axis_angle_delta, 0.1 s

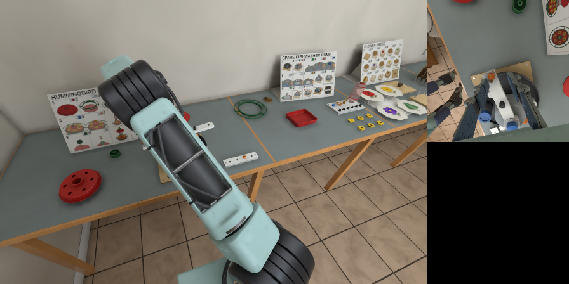R 627 211 190, -1 0 -100, 100 1 -1, 46. Base. Camera -3 110 727, 67 -22 -71, -31 -95 0

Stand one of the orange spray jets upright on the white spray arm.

position: 0.1 0.0 0.6
